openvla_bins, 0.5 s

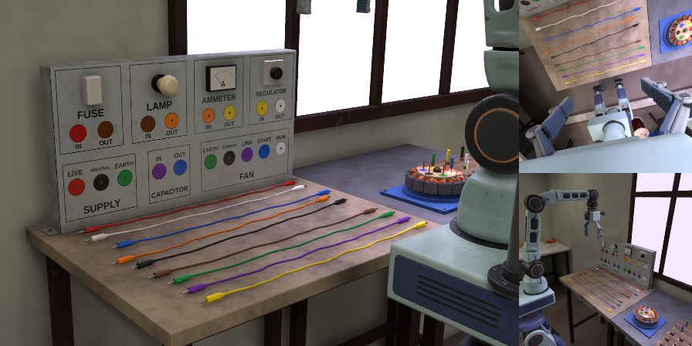R 133 -284 1187, -2 96 28, 77 -16 62, 138. Base. Camera 504, 2 -96 -28

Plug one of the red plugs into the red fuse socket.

127 158 137 128 128 128 255 128 128 128
